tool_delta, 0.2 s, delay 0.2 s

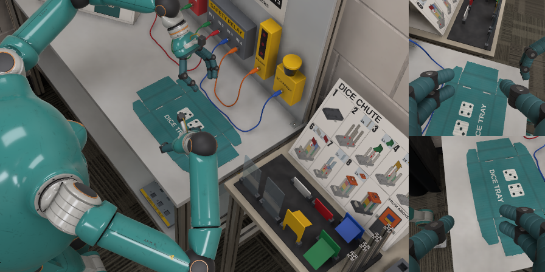R -42 1364 961, -29 75 59, 89 -2 46, 55, tips 0 -37 145, 12 35 146, -12 35 146. L 29 1270 1110, 44 75 -49, -67 -8 -74, 55, tips 0 37 145, 12 -35 147, -12 -35 147. Base. Camera 1527, 2 81 58, 100 -3 0

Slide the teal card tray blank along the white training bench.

R500500499500500500501t500500500i500500500m500500500 L501501500500500500501t500500500i500499499m500499499 B482550524
